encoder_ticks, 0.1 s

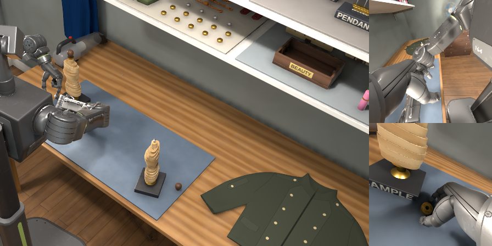R joints 59 -2 -106 65 21 -65 122, 525 100 20, 9 24 -97, 94 -35 0, 28, tips 12 12 104, 13 67 105, 5 37 62, -8 34 56, -18 33 50. L joints 68 46 -58 133 108 -70 17, 292 32 369, -47 -14 -87, -27 96 -1, 25, tips 13 -14 104, 13 -65 105, 5 -37 62, -8 -34 55, -18 -33 50. Torso joints 802. Base. Camera -728 -980 1596, 67 27 -70, 47 -87 11
2718,2023,847,2791,2291,1313,3433,28,12,12,104,13,67,105,5,37,62,-8,34,56,-18,33,50,2817,2575,1394,3559,3279,1255,2246,25,13,-14,104,13,-65,105,5,-37,62,-8,-34,55,-18,-33,50,802,0,0,2048

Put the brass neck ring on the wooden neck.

2713,2020,849,2781,2288,1318,3428,27,13,13,104,13,66,105,5,37,62,-8,34,56,-18,33,49,2816,2575,1394,3557,3279,1255,2244,24,13,-13,104,13,-65,105,5,-37,62,-8,-34,55,-18,-33,49,802,0,0,2048
